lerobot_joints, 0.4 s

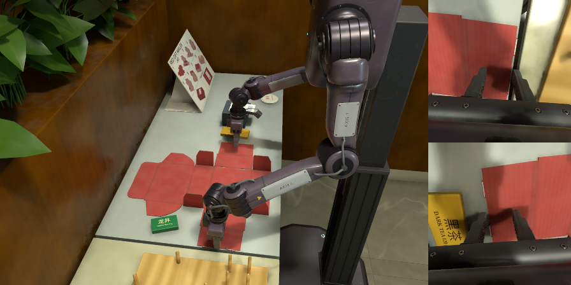R joints -10 7 5 78 -32 -65 26, 358 -246 27, 1 9 -100, 1 100 9, 42. L joints -8 7 13 76 -35 -66 20, 362 286 28, 0 -9 -100, 1 100 -9, 42. Torso joints 901. Base. Camera 240 1082 1027, 13 -79 -60, -99 -15 -2
{"right_j1.pos": -10.2, "right_j2.pos": 6.8, "right_j3.pos": 5.4, "right_j4.pos": 78.2, "right_j5.pos": -31.9, "right_j6.pos": -65.0, "right_j7.pos": 25.7, "right_grip.pos": 38, "left_j1.pos": -8.5, "left_j2.pos": 6.6, "left_j3.pos": 12.5, "left_j4.pos": 75.7, "left_j5.pos": -34.6, "left_j6.pos": -65.6, "left_j7.pos": 19.8, "left_grip.pos": 38, "t1.pos": 901.4, "forward.pos": 0.0, "left.pos": 0.0, "turn_left.pos": 0.0}

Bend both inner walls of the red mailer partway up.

{"right_j1.pos": -9.1, "right_j2.pos": 7.6, "right_j3.pos": 3.3, "right_j4.pos": 75.0, "right_j5.pos": -29.6, "right_j6.pos": -63.4, "right_j7.pos": 25.2, "right_grip.pos": 38, "left_j1.pos": -7.8, "left_j2.pos": 7.4, "left_j3.pos": 10.6, "left_j4.pos": 73.0, "left_j5.pos": -32.5, "left_j6.pos": -63.6, "left_j7.pos": 19.3, "left_grip.pos": 38, "t1.pos": 901.4, "forward.pos": -0.1, "left.pos": 0.0, "turn_left.pos": 0.0}
